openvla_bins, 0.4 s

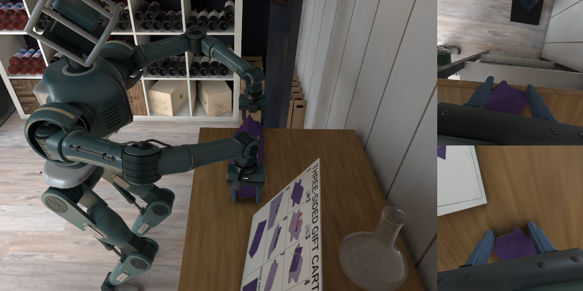R 86 164 1077, 5 79 60, -99 -4 13, 62. L 140 -95 1386, 6 75 66, 99 5 -15, 60. Base. Camera 834, -1 -77 -64

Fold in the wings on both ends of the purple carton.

128 128 128 128 128 128 130 128 128 128 128 128 128 131 128 128 128
